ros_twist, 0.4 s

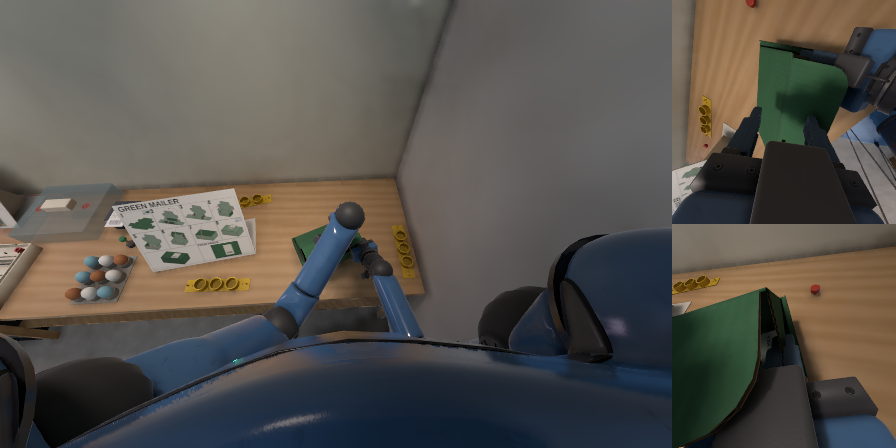R 509 -142 99, 84 22 -50, 22 -97 -6, 6. L 479 -72 220, 34 9 -94, -90 -25 -35, 62. Base. Camera 92 -10 902, 53 -8 -85, -15 -99 0

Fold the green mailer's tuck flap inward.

right_twist: {linear: {x: 0.000, y: 0.000, z: 0.000}, angular: {x: 0.00, y: 0.00, z: 0.00}}
right_gripper: {position: 0.004}
left_twist: {linear: {x: 0.002, y: 0.001, z: 0.000}, angular: {x: 0.00, y: 0.00, z: 0.00}}
left_gripper: {position: 0.062}
cmd_vel: {linear: {x: 0.002, y: 0.000}, angular: {z: 0.000}}
